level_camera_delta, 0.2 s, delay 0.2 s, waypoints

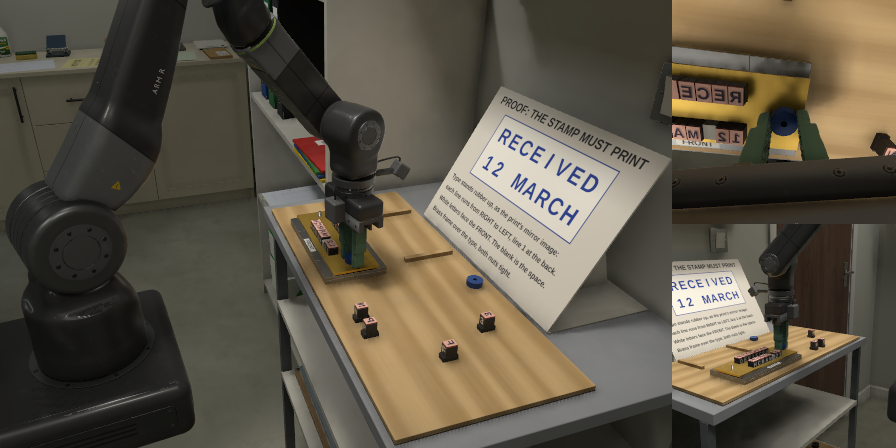R 27 507 858, 0 100 0, 50 0 -86, 25. Base. Camera 554, 0 46 89, 100 0 0

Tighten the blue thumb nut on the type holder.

R500500499500605500491 B500500500
